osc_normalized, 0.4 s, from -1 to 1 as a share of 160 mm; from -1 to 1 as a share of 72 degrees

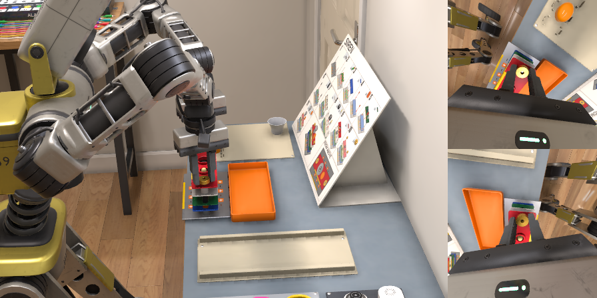R 343 -10 100, 0 0 -100, -96 -27 0, 25. L 352 160 99, 0 0 -100, 96 27 0, 25. Base. Camera 306 -1413 912, 5 88 -47, 100 -8 -5

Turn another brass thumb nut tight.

[0.000, 0.000, 0.000, 0.000, 0.000, 0.258, 0.26, 0.002, 0.001, -0.001, 0.001, 0.000, 0.253, 0.27, 0.000, 0.000, 0.000]
